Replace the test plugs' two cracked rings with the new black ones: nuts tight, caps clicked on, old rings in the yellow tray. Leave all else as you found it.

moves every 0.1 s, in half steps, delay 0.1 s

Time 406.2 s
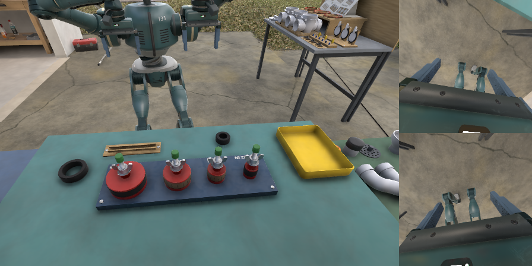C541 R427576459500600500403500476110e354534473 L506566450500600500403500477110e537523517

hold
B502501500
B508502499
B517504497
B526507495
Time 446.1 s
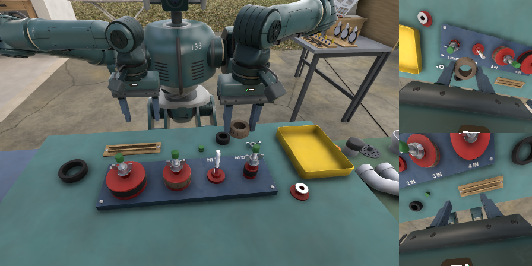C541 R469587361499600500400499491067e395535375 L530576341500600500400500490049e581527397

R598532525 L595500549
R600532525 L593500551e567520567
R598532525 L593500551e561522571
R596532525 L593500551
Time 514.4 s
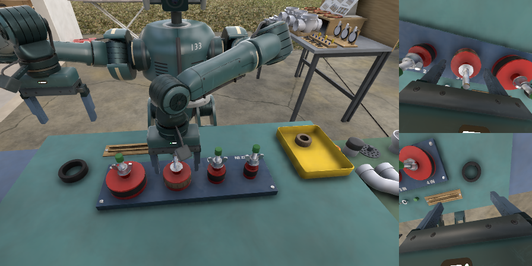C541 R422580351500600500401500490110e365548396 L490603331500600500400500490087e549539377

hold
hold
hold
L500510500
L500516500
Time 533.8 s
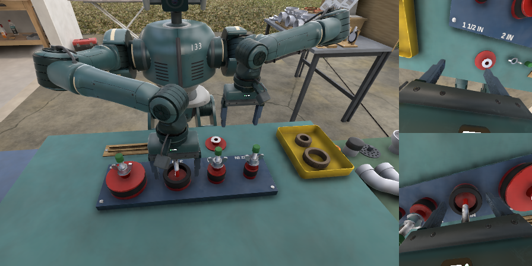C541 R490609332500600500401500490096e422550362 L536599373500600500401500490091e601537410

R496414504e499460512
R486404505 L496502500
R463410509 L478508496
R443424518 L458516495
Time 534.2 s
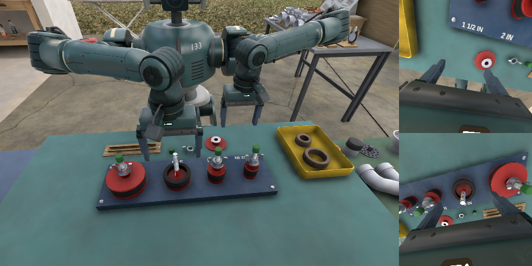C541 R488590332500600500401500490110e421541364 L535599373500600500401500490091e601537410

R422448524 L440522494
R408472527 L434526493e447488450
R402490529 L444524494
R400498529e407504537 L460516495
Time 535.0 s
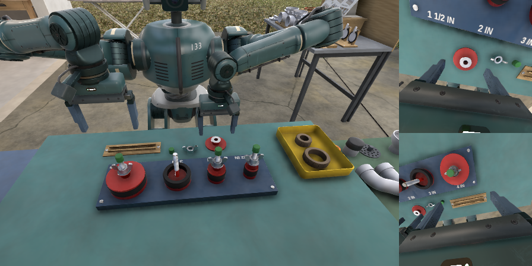C541 R448580344500600499401500490110e386539379 L519606371500600500401500490091e588535396

R400502529e428524559
R406500529e435522561
R422500524
R443502516
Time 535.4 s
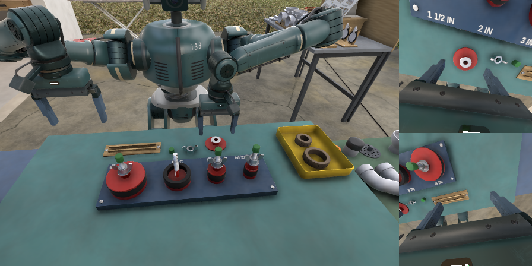C541 R427580350501600499401501490110e370545391 L519606371500600500401500490091e588535396

R471500508 L500500500
hold
R500500500
hold
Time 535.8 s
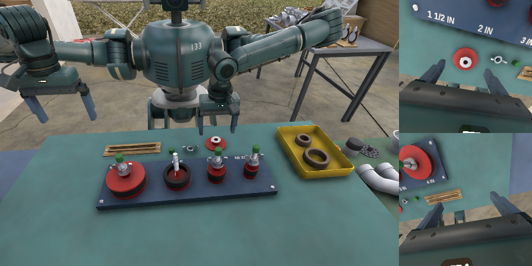C541 R422580352500600500401500490110e365548396 L519606371500600500401500490091e588535396

L500504500
L500528500
L500552500
L500558500
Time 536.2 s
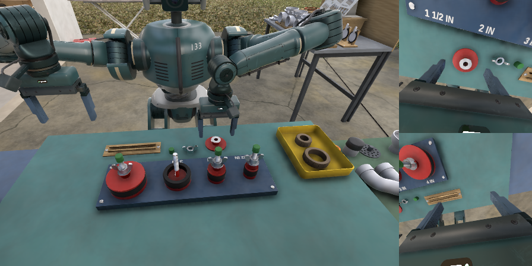C541 R422580352500600500401500490110e365548396 L519610371500600500401500490091e588536395

L500550502
L500528502
hold
hold
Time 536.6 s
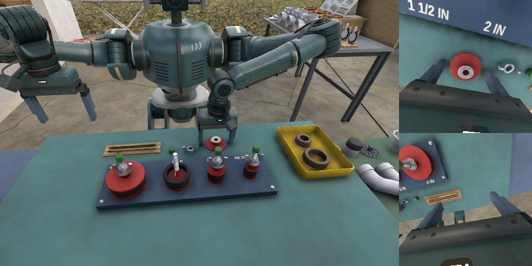C541 R422580352500600500401500490110e365548396 L519618372500600500401500490091e587541392

L500500498500500500460
L500500498500500500460
L500500500500500500460
L500500500500500500460
L500500500500500500460
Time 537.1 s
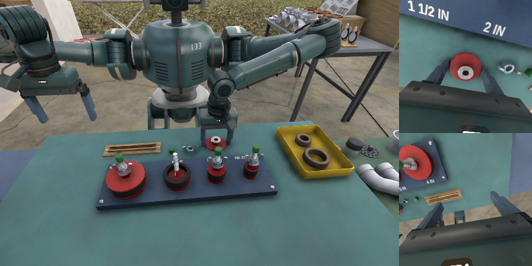C541 R422580352500600500401500490110e365548396 L519618371500600500401500490072e587541392

L500500500500500500490
L500494500500500500490e498490504
L500468500500500500490
L498436500
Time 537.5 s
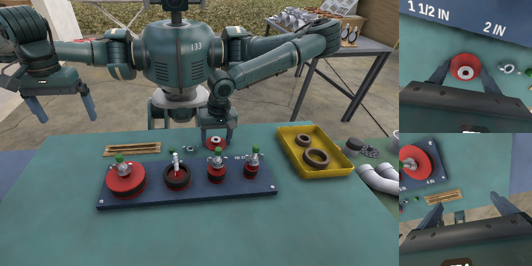C541 R422580352500600500401500490110e365548396 L519618371500600500401500490071e587540393

L496412496
L493402489e495460520
L482404473e477460506
L467416454e459468489
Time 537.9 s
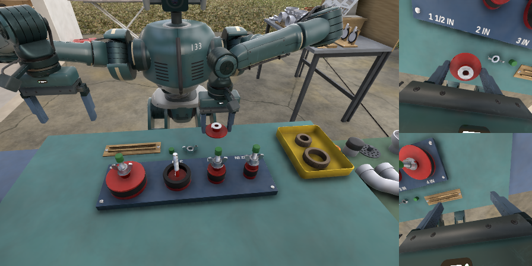C541 R422580352500600500401500490110e365548396 L518600370500600500401500490071e587533397

L453444434e442482470
L444468422e429494459
L440486413e421502454
L440498413
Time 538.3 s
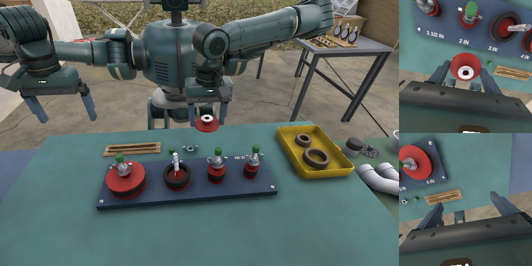C541 R422580352500600500401500490110e365548396 L508587357500600501400500490071e575528391

L440504413
L442504416
L451502428
L466502449
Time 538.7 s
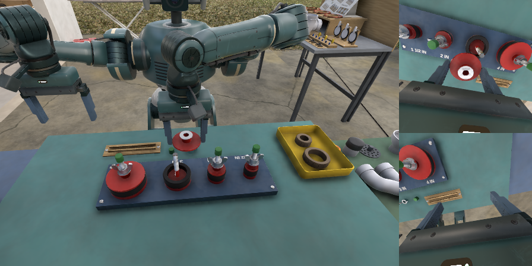C541 R422580352500600500401500490110e365548396 L495586338500600501400500490071e556532382

L482502473
hold
hold
hold
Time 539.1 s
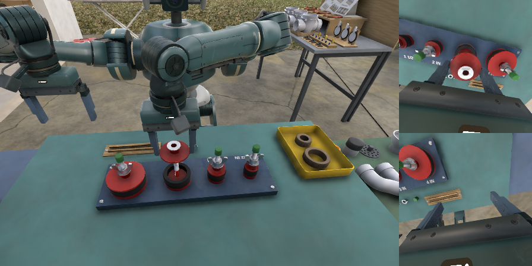C541 R422580352500600500401500490110e365548396 L490587331500600501400500490071e548535379

hold
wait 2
L500506500
L500510500
L500512500
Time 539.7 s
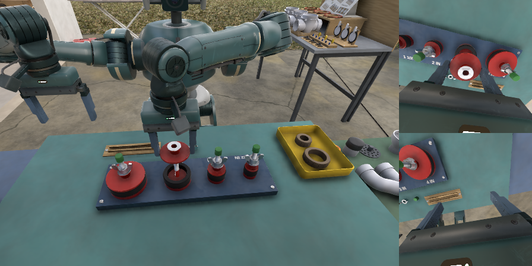C541 R422580352500600500401500490110e365548396 L490587331500600500400500490071e548535379

L500510500
L500506500
hold
hold
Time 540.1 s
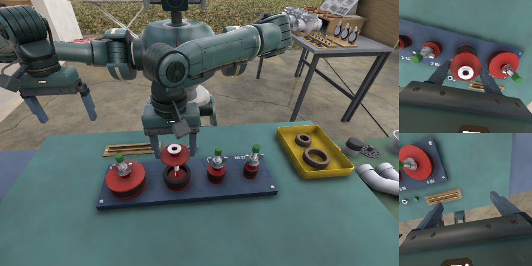C541 R422580352500600500401500490110e365548396 L490589331500600500400500490071e548536379

L500512500
L500524500
L500526500
L500520500
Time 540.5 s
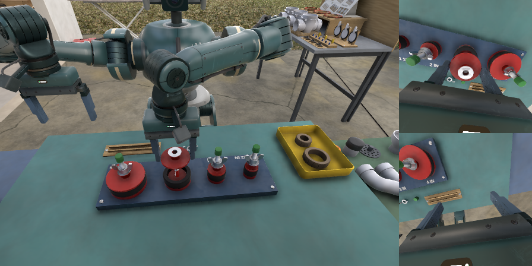C541 R422580352500600500401500490110e365548396 L490593331500600500401500490071e549537378

L500524500
L500534500e502506498
L500542502
L500542502
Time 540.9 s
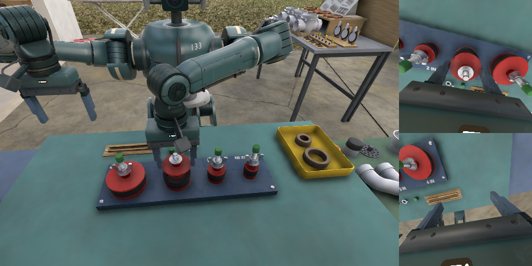C541 R422580352500600500401500490110e365548396 L490599331500600500401500490071e549539377

L500534500
L500520500
L500510500
hold
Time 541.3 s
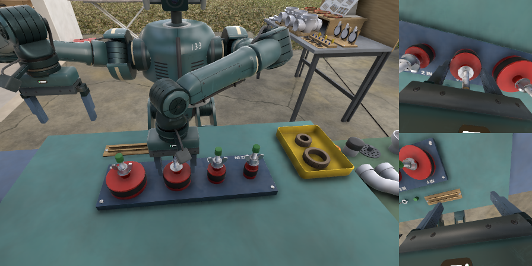C541 R422580352500600500401500490110e365548396 L490605331500600500401500490071e549542376

hold
L500502500500500500516
hold
hold
hold
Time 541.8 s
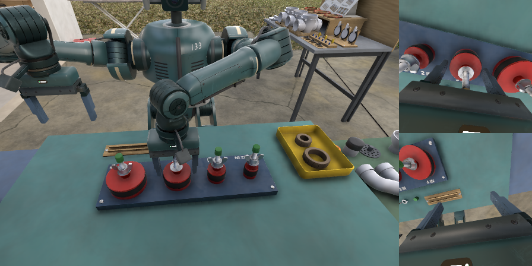C541 R422580352500600500401500490110e365548396 L490606331500600500401500490084e549542376

hold
hold
L503488510
L506470527
L512468553
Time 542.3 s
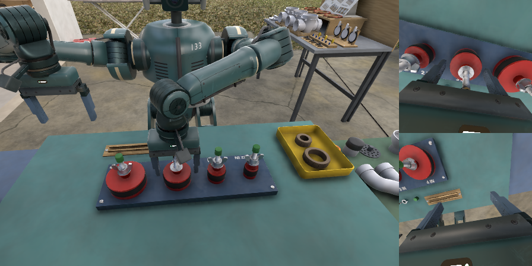C541 R422580352500600500401500490110e365548396 L490605332500600500400500490087e550541377

L520482584
L525496604500500500480
L524500608e556468532
L520512590e542476527
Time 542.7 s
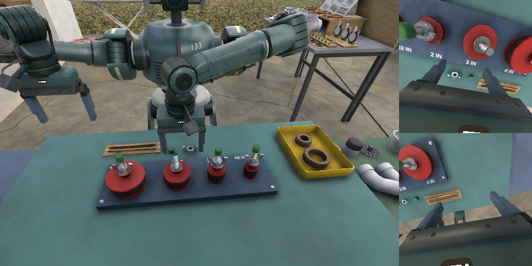C541 R422580352500600500401500490110e365548396 L494601349500600499400500490084e561535382

L514530559
L508532533
L503516512
hold
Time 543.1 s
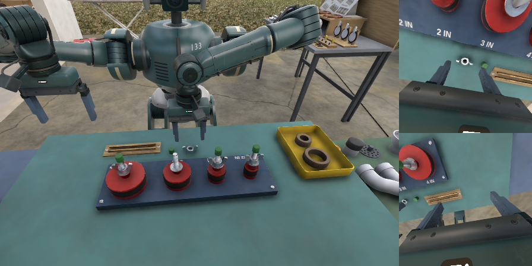C541 R422580352500600500401500490110e365548396 L497605363500600499401500490067e567532385

hold
hold
hold
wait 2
L500528500
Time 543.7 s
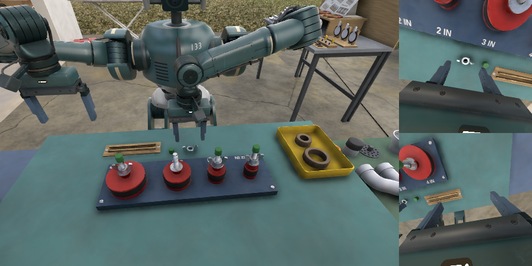C541 R422580352500600500401500490110e365548396 L497606363500600500401500490067e567532385

L500554500
L500558500
L500546500
L500528502
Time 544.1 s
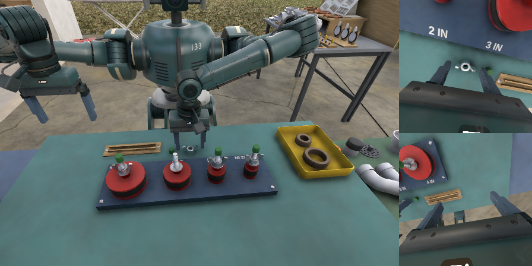C541 R422580352500600500401500490110e365548396 L497616363500600500401500490067e566537382

hold
hold
hold
L500498498500500500460
L500500498500500500460
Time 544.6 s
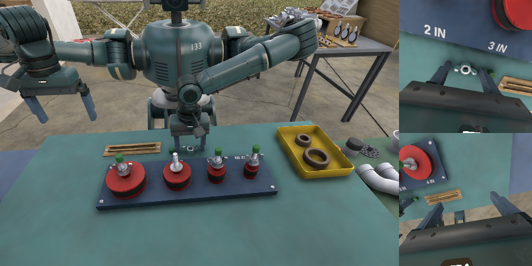C541 R422580352500600500401500490110e365548396 L497618363500600500401500490066e566538382

L500500500500500500460
L500500500500500500460
L500500500500500500490
L500500500500500500490
L500484500500500500490
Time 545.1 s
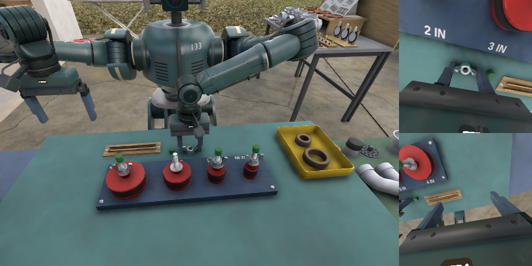C541 R422580352500600500401500490110e365548396 L497618363500600500401500490048e566538382

L500456500e503472514
L500428498
L498410496
L495404484500496500500
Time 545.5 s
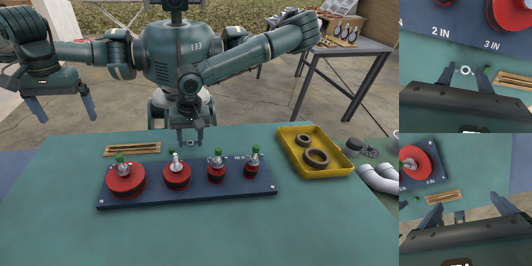C541 R422580352500600500401500490110e365548396 L497609363500600500400500490048e567534384

L493408463500492500500
L486428443502490500500
L482452422500486500500e453494489
L479474408500484500500e441502482
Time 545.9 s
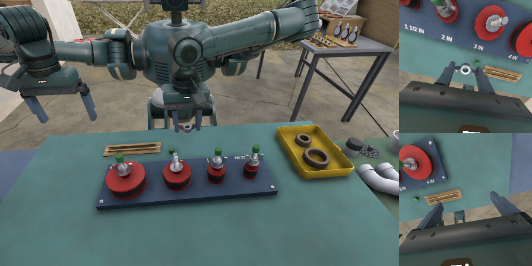C541 R422580352500600500401500490110e365548396 L496590355500600500401500485048e564529386

L479490406498482500500
L482500416498484500500
L487502437498488500500
L493502461498492500500
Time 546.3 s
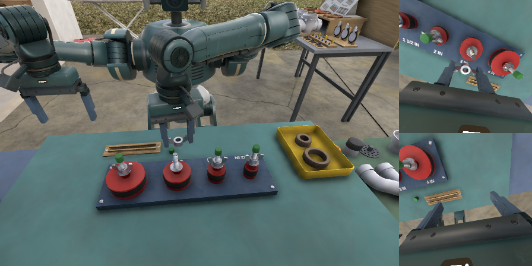C541 R422580352500600500401500490110e365548396 L491586336500600501404500473048e551531381

L497502484
hold
hold
hold
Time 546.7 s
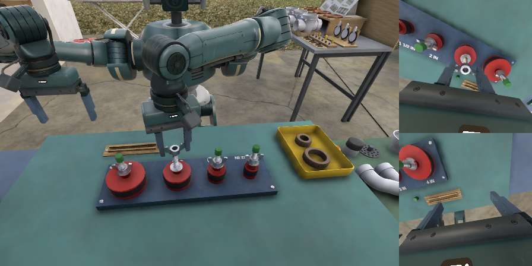C541 R422580352500600500401500490110e365548396 L490586331500600500405500469048e547533380

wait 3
L500506500
L500512500
L500512500
L500510500
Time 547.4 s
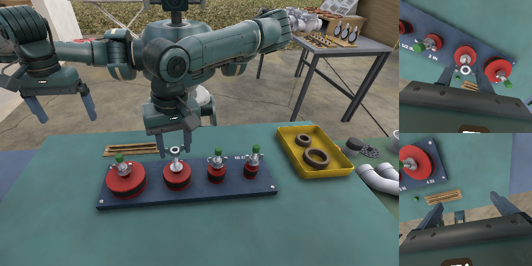C541 R422580352500600500401500490110e365548396 L490588331500600500405500469048e548533380

hold
hold
L500500500
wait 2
L500514500
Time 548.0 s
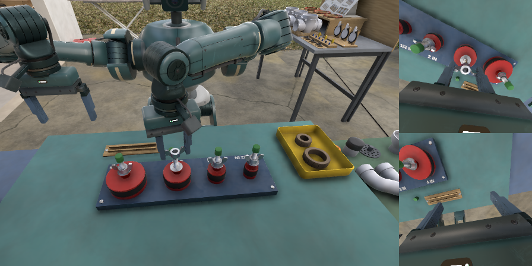C541 R422580352500600500401500490110e365548396 L490589331500600500405500469048e548534380

L500526500
L500528500
L500524500
L500514502
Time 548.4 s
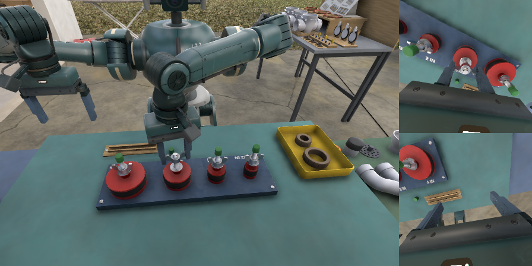C541 R422580352500600500401500490110e365548396 L490594331500600500405500469048e548536379

L502506500500508500500
L502506500500544500500
L502506500500578500500
L502506500500558500500e500506496
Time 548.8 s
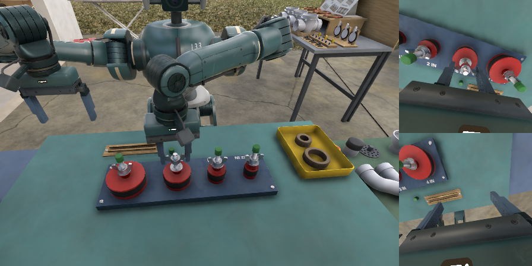C541 R422580352500600500401500490110e365548396 L490594331500600500400500491048e549537378

L502506500500522498510
L502506500500504500508
L500504500
L500498500500500500500
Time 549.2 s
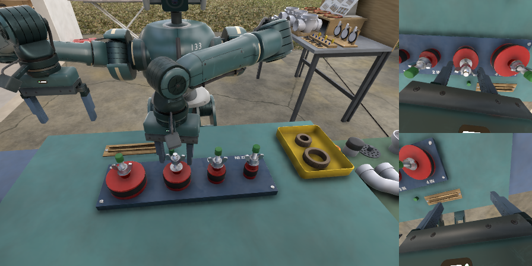C541 R422580352500600500401500490110e365548396 L490595331500600500400500509056e549538378

L498498504
L501498514
L502496526
L504492532
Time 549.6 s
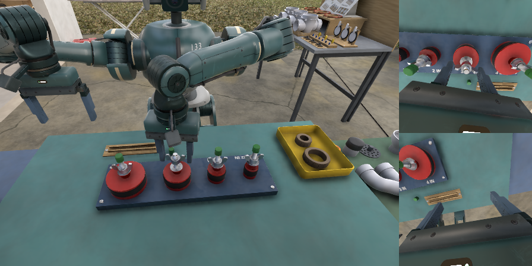C541 R422580352500600500401500490110e365548396 L490595333500600500400500509056e550537378

L504492532
L503496520
L500500506
hold
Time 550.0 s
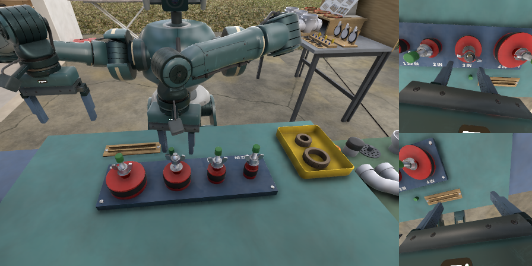C541 R422580352500600500401500490110e365548396 L491593339500600500400500509056e554535380

L500500500502500500460
L500500500500500500460
L500500500500500500460
L500500500500500500460
